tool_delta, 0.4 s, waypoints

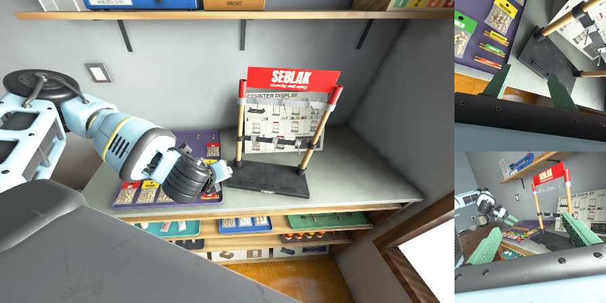R 459 292 95, -70 -18 69, 70 1 71, 101. L -26 400 333, 26 72 65, 90 -43 12, 62. Base. Head 21 42. Camera 585, 0 67 74, 100 0 0

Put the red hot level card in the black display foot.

R501500500500500500500 L463409571536489537500 B500500500
